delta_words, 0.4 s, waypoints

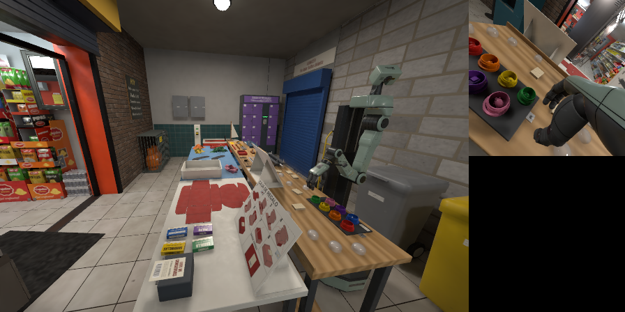R 569 490 961, 0 100 -1, -95 -1 -30, 58, tips 20 17 149, 31 94 150, 8 94 150, -13 48 80. Base. Camera 565, 1 28 96, 100 -2 0

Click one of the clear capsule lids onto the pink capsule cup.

R left 2 down 2 away 118 cw 12 open 1t500501500i500501500m500500500r500500499 B500500500
